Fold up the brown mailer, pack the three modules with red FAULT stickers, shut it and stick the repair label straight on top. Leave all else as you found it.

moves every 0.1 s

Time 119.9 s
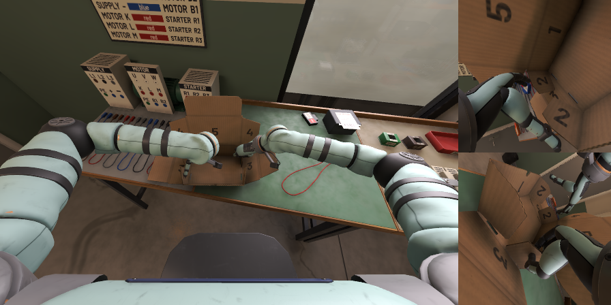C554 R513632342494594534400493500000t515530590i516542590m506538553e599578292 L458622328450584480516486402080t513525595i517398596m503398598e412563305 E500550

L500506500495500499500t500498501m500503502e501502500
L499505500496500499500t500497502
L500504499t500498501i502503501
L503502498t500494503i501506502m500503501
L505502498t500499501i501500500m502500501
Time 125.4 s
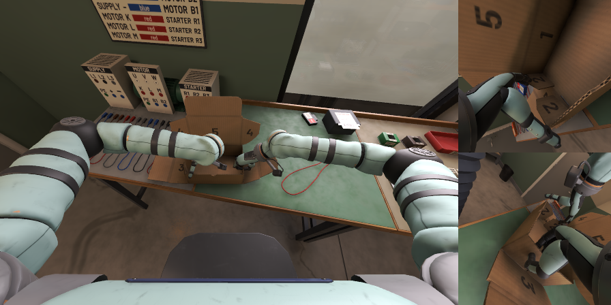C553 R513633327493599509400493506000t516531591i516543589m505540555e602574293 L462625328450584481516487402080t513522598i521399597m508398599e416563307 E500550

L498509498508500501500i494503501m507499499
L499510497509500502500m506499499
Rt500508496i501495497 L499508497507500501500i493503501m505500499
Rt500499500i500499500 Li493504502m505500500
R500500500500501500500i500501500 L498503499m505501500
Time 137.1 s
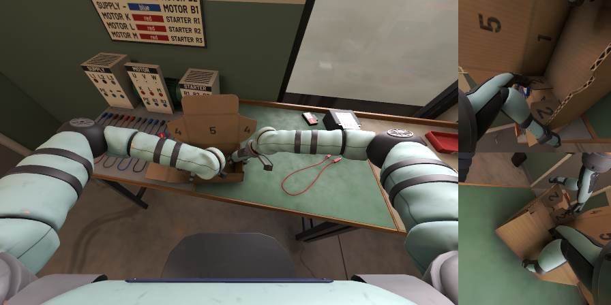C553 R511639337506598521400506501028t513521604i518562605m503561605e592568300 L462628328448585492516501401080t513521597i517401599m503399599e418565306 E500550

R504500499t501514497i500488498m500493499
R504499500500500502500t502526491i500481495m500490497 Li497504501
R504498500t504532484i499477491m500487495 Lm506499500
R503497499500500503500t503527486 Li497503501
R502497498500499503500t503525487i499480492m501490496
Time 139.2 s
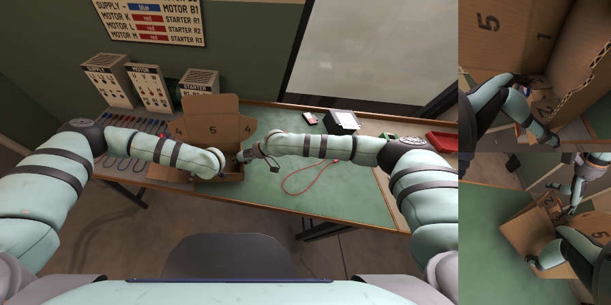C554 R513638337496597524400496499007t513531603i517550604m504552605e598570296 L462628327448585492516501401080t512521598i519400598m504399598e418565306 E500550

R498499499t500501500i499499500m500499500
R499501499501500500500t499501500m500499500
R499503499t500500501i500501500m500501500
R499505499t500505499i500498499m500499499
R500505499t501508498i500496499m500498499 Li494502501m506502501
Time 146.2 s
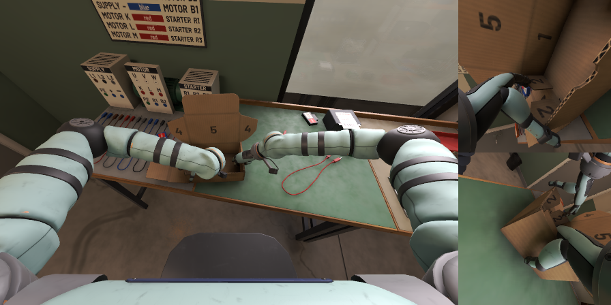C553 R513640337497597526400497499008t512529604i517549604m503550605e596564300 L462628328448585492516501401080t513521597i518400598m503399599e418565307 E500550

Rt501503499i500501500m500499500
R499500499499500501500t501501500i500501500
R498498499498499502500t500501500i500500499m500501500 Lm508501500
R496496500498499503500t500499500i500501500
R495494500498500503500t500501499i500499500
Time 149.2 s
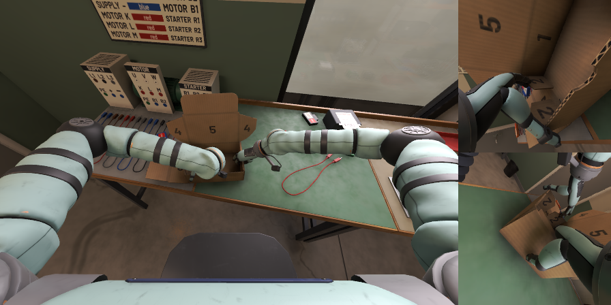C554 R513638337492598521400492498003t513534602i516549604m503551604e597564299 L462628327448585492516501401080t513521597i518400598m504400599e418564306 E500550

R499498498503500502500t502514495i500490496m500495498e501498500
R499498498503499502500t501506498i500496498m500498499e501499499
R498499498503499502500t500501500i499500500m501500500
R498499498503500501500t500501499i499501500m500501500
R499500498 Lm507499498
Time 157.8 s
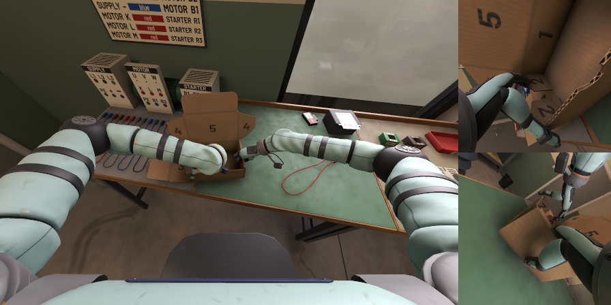C553 R513639340477595519403478491006t512529604i517547604m503548603e598575294 L462628329449585488523500403080t513521597i518401599m503400599e420564307 E500550

R500505499t501512496
R500508499
R500510499
R500511499t502511497i500495498
hold
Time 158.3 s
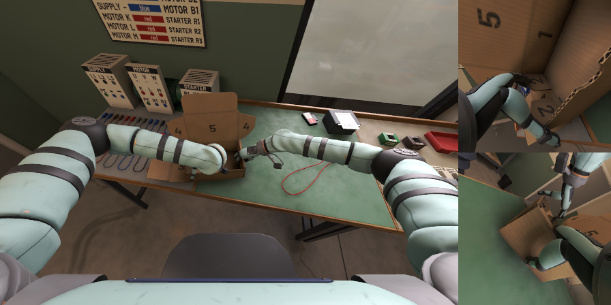C553 R513639341476595518403477492006t512529604i517546604m503548604e598576295 L462628329449585488523500403080t513521597i518400598m503399598e420564308 E500550

R500511499 Lm509502501
hold
hold
R500512499
R500513499
R500514499 Lm509503501
R500515499 Li492506502
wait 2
R500510499503498498500t503517494i500492497m501497499e498500502
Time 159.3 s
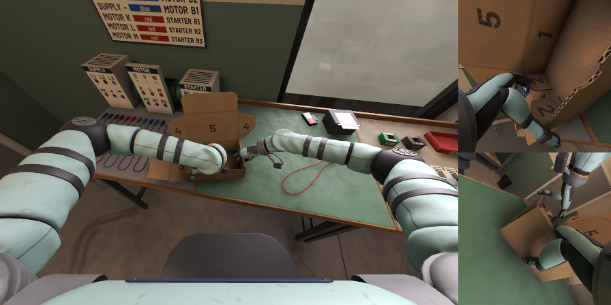C553 R513639341476595518403477491006t512529604i517546604m503548604e598577295 L462628330449585488523500403080t513521597i518400598m503399599e420564308 E500550

R499505499504498495500t503519493i499491497m501496499 Li492507502
R498501498504498494500t502515494i499493497m500497499
R497499498504498494500t501509497i499495498m500498499 L499501499499499500500m510503500
R496498498503499494500t500502499i501497499m500499499 L499501499498496500500e506494503
R496498498502500495500t499499500i501499499m500499499 L500501499498494500500
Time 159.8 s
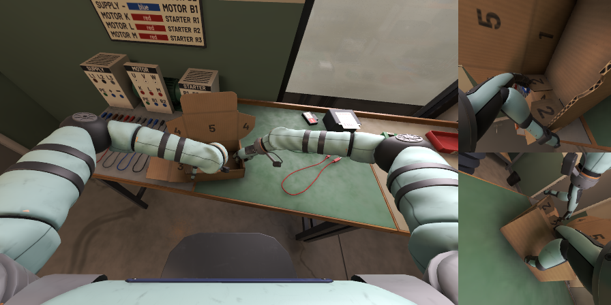C554 R512638340485597521402487488007t513529604i518548605m504549604e596569298 L462628329449585486526500403080t512521597i518402598m503401599e421562308 E500550

R495498499502501495500t499498500i501500499m500501499 L501501500498492500500i492505501
R495498499501501496500t500501500i500499500m500501500 L503502500498491499500e515491505
R496497499500501497500t500501499i500501500 L503502500499491499500t502500500m510502500
R497498499t500500499i500503500m500504500 L502501500499493500500i492504501
R497498500500500499500t500500499i500504500 L500501499498496500500
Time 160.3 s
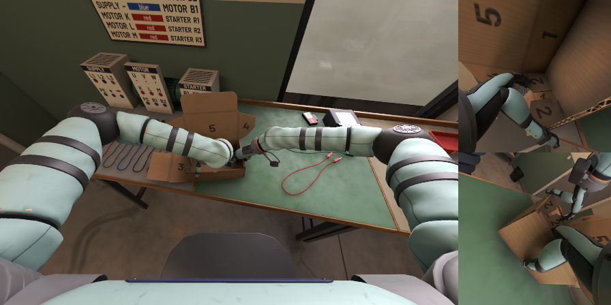C554 R511638340490597522401493489015t512523605i518551605m504551604e594565300 L464628329452585480538500408080t511521597i518401598m503400599e427557310 E500550

R498498499i500504500m500503500 Lt503500500
Lt503500500
Lt503500500
Rt501503499 Lt503501500
Rt501502499i500501500m500501501
R500499499500500499500t501507499i499498500 Lt503501500
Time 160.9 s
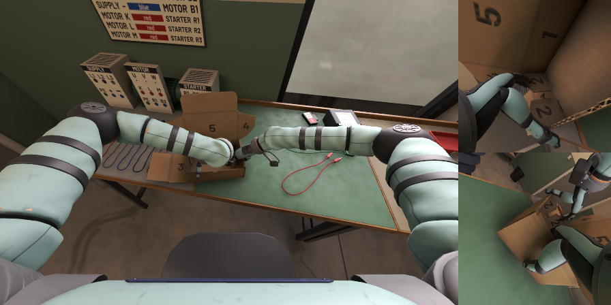C554 R511638340491597522401493489019t512522604i518554605m503554604e593564301 L464628329452585479539499408080t512521597i518401598m503399599e427557310 E500550

R501499499t502513497i499494498m500498500 Li491504501
R502499499500500499500t502517495i499490497m500495498 Lm511503500
R501499500500500499500m500496498
R500499500i500493498m500497499 Lt504500500
R499498499t501510497 Lm511504500
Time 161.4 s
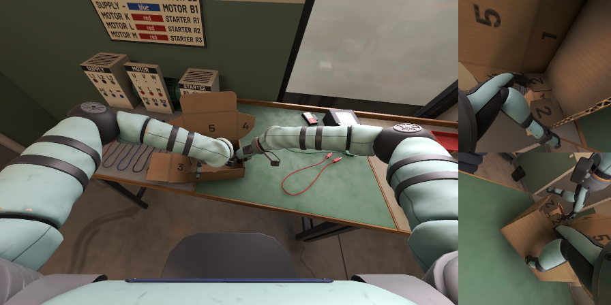C554 R512638340492597522401494489006t512531602i517548603m503550603e593564301 L464628329452585479539499408080t513522597i518400598m503399599e427557310 E500550

R499498499500499501500
Rt501510497i500495498m500499500 Lt503499501
Rt501511497i500494498m500498500
Lm511504501
hold
Rt501512496i499493498m500497499
R499499499t501510497i499494499 Li490504502
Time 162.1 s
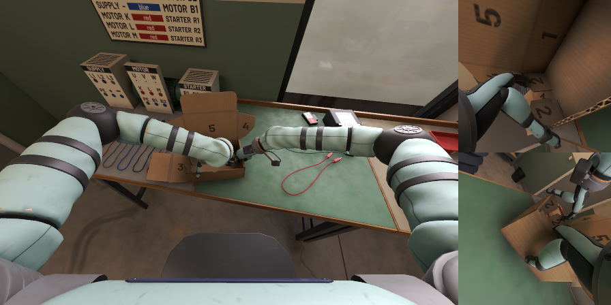C554 R513638340491597522401494488005t512531603i518548604m503549604e594565300 L464628329452585479539499408080t513522598i518400598m503399599e427557310 E500550

R499501499501500500500t501509498i500495499m500498500
R499503499t501508498m500499500 L498502499i490504501
R499505499501500500500t500507498i500496499
R499506499 Lt503498500
R499507499i499497499 Lm511505501
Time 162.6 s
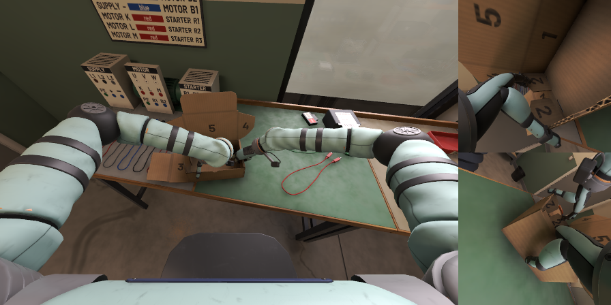C553 R512639340491597523401493488006t511530604i518548605m503549604e594566300 L464628330452585479539499408080t513521598i518400598m503399599e427557311 E500550

R499507499t502507498 Li490505500
R499507500t502507498
R499508500i500498499 Lt503499501
Rm500501500 Lt503499500m511506500
Rt503508498
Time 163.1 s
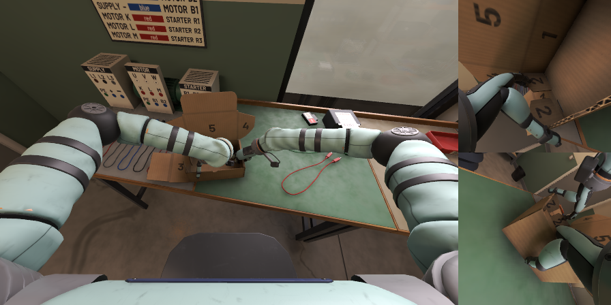C553 R512640341491597523401494489006t511529604i517547604m503549604e594566301 L464628330452585479539499408080t514521597i518400598m503399599e427558311 E500550

Lt502499501
Lm511506501
R499499500500500500500
Rm500499500 Li489505501
Ri500496499
Rt501508497 Lt502499500
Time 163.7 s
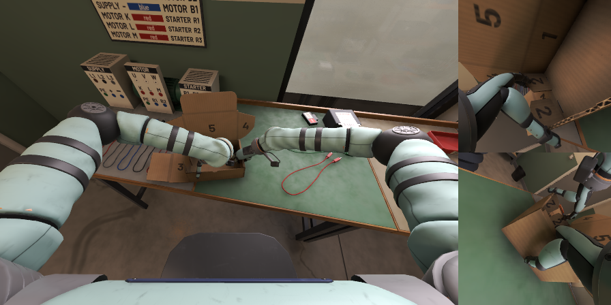C553 R512639340492597523401494489006t512530604i517548604m503549604e594565300 L464628330452585479539499408080t513522597i518401598m503400599e427557310 E500550

Rm500499500 Lt502499501m512505501
R499499499500500500500i500497499
Lt502499501
hold
Lm512505501
hold
Rt501508498 Lt503498500
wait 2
R499500499
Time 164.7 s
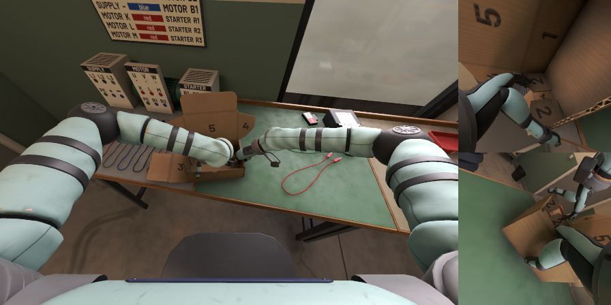C554 R512639340492597523401494489006t512530604i518548604m503549604e594565300 L464628330452585479539499408080t514520597i518401598m503400599e427557310 E500550

R499504499 Lt503499500
R500508499501499501500t501506498 Lt502499501i488504501
R500508499t500502500i500499500 Lt502500501
Rt500499500i500501500m500501500
Ri500502500m500502500 Lt501500501
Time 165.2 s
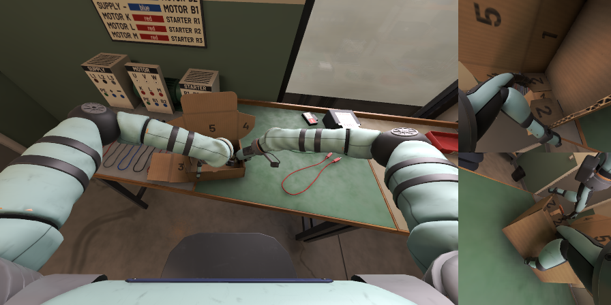C553 R512640341491597523401494488008t511528604i518548604m503549604e594566301 L464628330452585479539499408080t514521598i518400598m503399599e427557311 E500550

Rt501499499i500503500m500503500
Rt501499499i500503500m500503500
Rt501499500 Lt501499500
R501507499 Lm512506501
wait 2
R501503500 Li488504500m512507501
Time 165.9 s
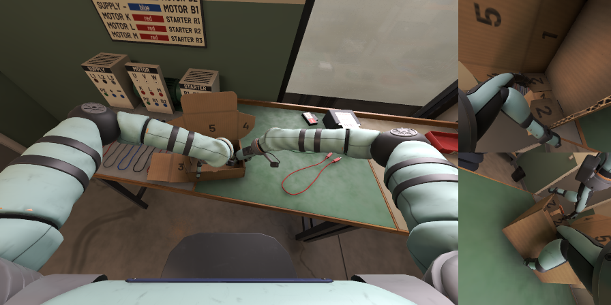C553 R512640340491597523401494488013t512526604i518551604m503552604e594567301 L464628330452585479539499408080t513521597i518401598m503399599e428557311 E500550

R501500500
R501497500t500499500i500501500m500501500 Lt500499501
R501495499t501500500i500503501m500502501 Li488504499
R500496499t501504499i500499500m500500501 Lm513506500
Rt502509498i500496499m500498500
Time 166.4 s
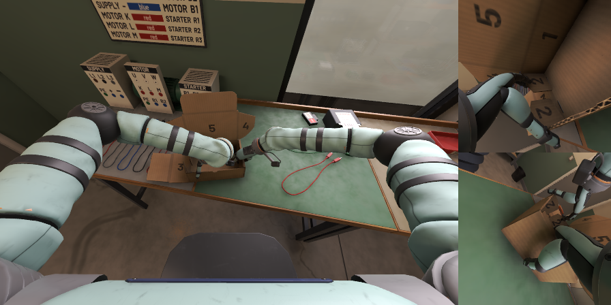C554 R513639340491597523401494488016t512526604i518554605m503554605e594565300 L464628330452585479539500408080t512522597i518401598m503400599e427557310 E500550

Rt501510498i500494499m500497499 Lt502498500
R499498499t500498501i500499500m500499500
Rt500498500i500501500 Lt503498500
R499498499t500502499i500499500m500499500 Lm513505501
Rt501508498i500495499m500497499 Li487503500
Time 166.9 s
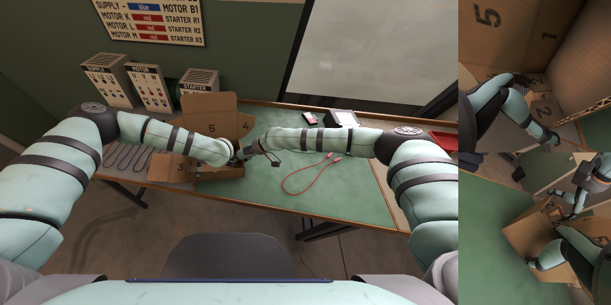C554 R512638340491597524401493488012t513528604i518553605m503553605e595565300 L464628329452585479539499408080t513520597i518401597m503400599e427557310 E500550

Rt501508498 Lt502500501
Rm500497499
Rt501507498i499496499m500497499 Lt502501500i487503500
Lt502500500
Lt502500500i487503500
Rt500507498i500498499 Lt501500500
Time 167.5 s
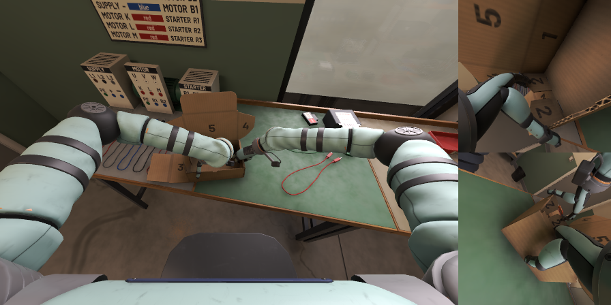C554 R513639340491597524401493488006t513530604i517549604m503549605e594565300 L464628330452585479539499408080t513521597i518401598m503400599e427557310 E500550

Rt500505498i500499499m500499500
Rt500504499
Rt500503499i501500500m501500500
R498501499t500504499i500499500
R499503500t500505499
R499504499
R499505499t501505499
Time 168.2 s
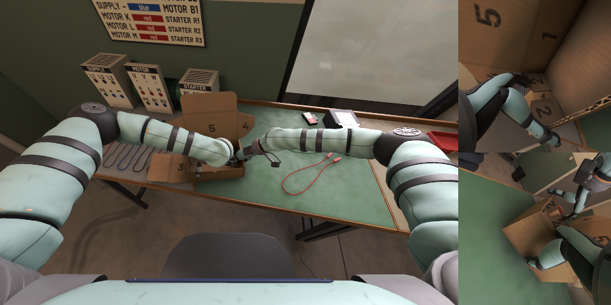C553 R512639340491597524401493488007t512530604i517549605m504550604e594566300 L464628330452585479539499408080t513521597i518401598m503400599e427557311 E500550

R499506500t501504499
R499506500i500501500 Lt501500500
R499506499500500500500t501503499
Lm514506500
R500505500t501504499i500499500 Li487503499
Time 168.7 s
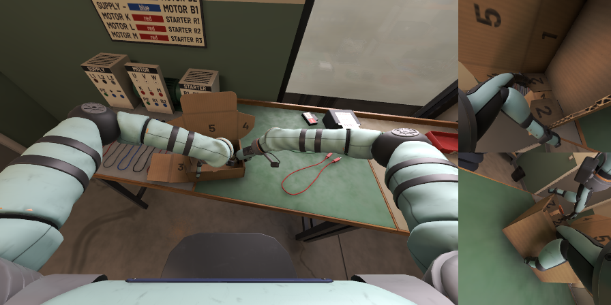C553 R512640340491597523401493488009t512529604i517550605m504550605e594566300 L464628330452585479539499408080t513521597i518400598m503400599e427557311 E500550

Rt501507498i500497499
Rt502508498m499499500 Li486503499
Rt503517494i500492497m500496498 Lt500501500
Rt504527487i499485494m500492497
Rt505533481i499482491m500490495
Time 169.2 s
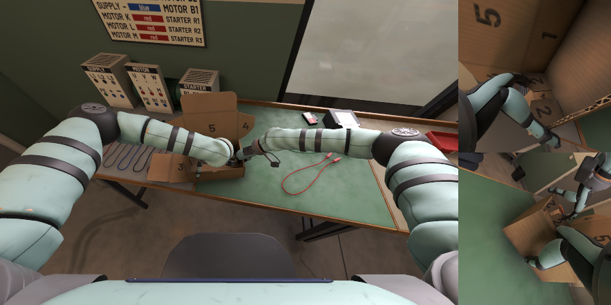C553 R513640340491597523401494489005t512531604i518547604m504548604e594566300 L464628330452585479539499408080t512522597i518400598m503400599e427557311 E500550

Lt501500500m514506501
R499505499t505533481i500482491
R499506499
R499507500
Lt501499501
R499508500
Lm514507501
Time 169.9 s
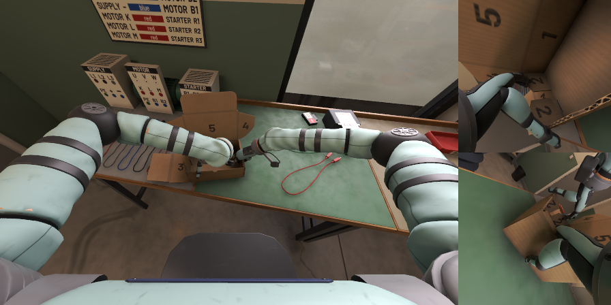C553 R512640341492597523401494489003t512531604i516546604m503547604e594566301 L464628330452585479539499408080t512522598i518400598m503399599e427558311 E500550

Lt501499500
Li486504500
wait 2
R499509500 Lt501499500
R499510500 Lm514508501
R499511500
R499512500 Lt501499500
R500513500 Lt502499500i485505499
hold
Lt502500501i485505500
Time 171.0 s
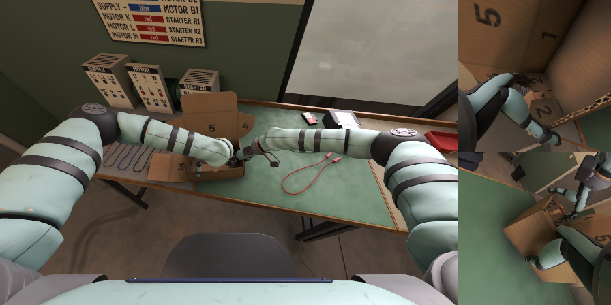C553 R513640341492597523401494489003t512531604i516546604m503547603e594567301 L464628330452585479539499408080t514520597i518400597m503399599e427558311 E500550

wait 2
Rt505530484i501484492m501492497 Lt500499500
R500514500t505528486i501485493m501493497
Rt505527487i501486494 Lt499499500
Rt504526487i500487494m501494497 Lt500500501m513508501
Rt504525488i500488494
hold
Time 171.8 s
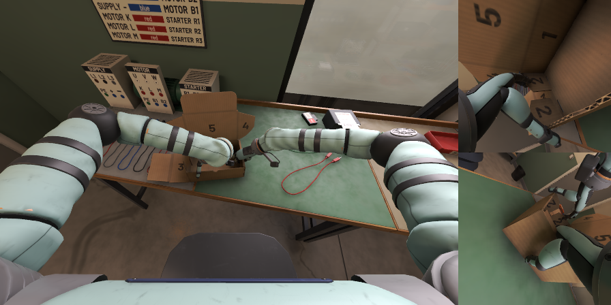C553 R512640341492597523401494489004t512531604i517546604m503547604e594567301 L464628330452585479539499408080t513521597i518400598m503399599e427558311 E500550

Rt504523490i500489495m501495498 Lt500499500i485506500m513509501
Rt503521491i500491496m501496498
Rt503520492
Rt503519493i500492497m500497499
Rt503518493i499493497
hold
Rt503517494
R499500501500500500500 Li484505500
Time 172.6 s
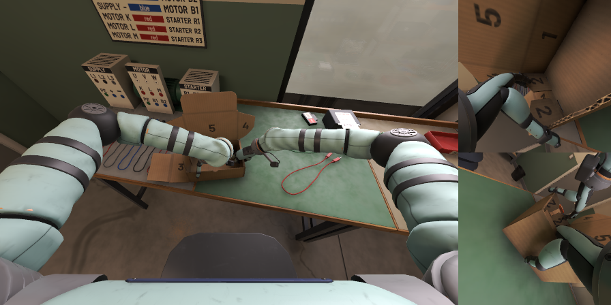C553 R513640341492597523401494489004t512530604i517547604m503547604e594567301 L464628330452585479539499408080t513521597i518401598m503400599e427558311 E500550

Lm514508502
hold
hold
R499498499500500500500 Lm514506501
hold
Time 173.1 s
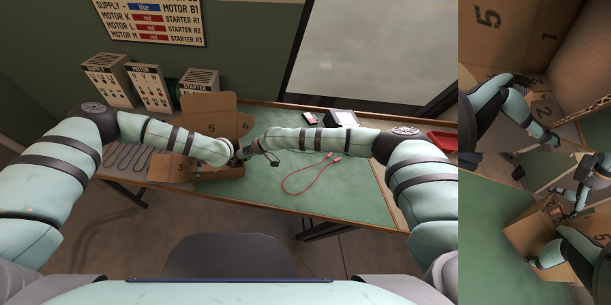C554 R512639340492597522401495489005t512530604i517547604m503548604e594566300 L464628330452585479539500408080t512521597i518401599m503401600e427557310 E500550

Li485504499m514506500
R499499499 Lt501500500
Rt502515494i500493497
R499504498t501508498i500496499m500498499 Li485503499m515506500
R500512498501499501500t500499500i500501500m500501500 Lt501501500
R500515498 Lm515506500
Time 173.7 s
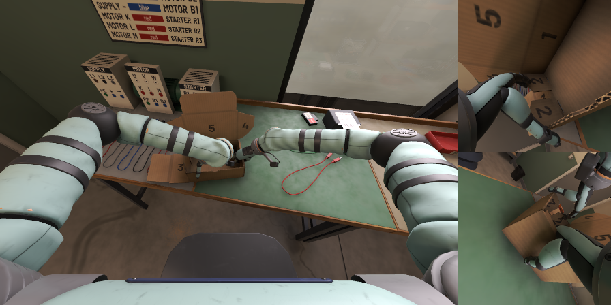C553 R512640341491597523401494489007t512528605i517547604m503548604e594567300 L464628330452585479539499408080t513521598i518400598m503400599e427557311 E500550

Rt501499499i500503500m500503500 Li484504499
R502513499501499501500t501500499
R502513499t501502499i499500500m500501500
Rt501501500i499500500m500502500
R503514499i500499500 Lm515506501
hold
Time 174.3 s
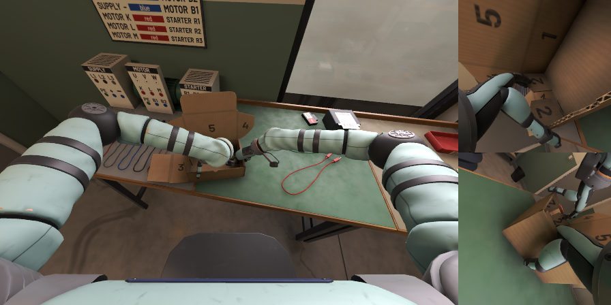C553 R512641341491597522401493489012t511525604i516549604m503551604e593568301 L464628330452585479539499408080t513521597i518401598m503400599e428558311 E500550

R503515499i501500500 Li484503498
R503515500t502502499 Lm515506500
Lt500499500
Rt502503499
hold
Rt502501500i500504501m500501501 Lt499500500
R503512500t501503500i500502501 Li484503499
R503508499t501507499i500499500m500499500
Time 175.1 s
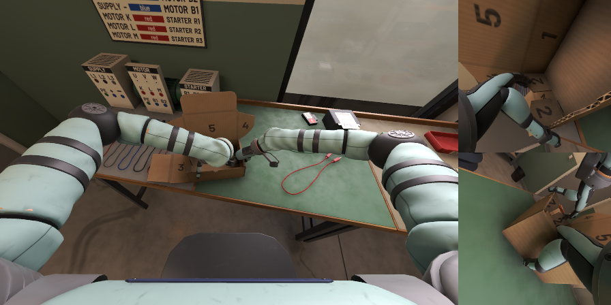C553 R512641341491597522401494489014t513525604i517551605m503553605e593568301 L464628330452585479539499408080t513521597i518401598m503400599e428558311 E500550

R503504500t501508498i500497499 Lm516505500
R502500500t501508498i500496499
R501497499t500499500i500502501m500500501 Li484502499
R501496499
R500495499t500498501i500503502 Lt501500500m516504500
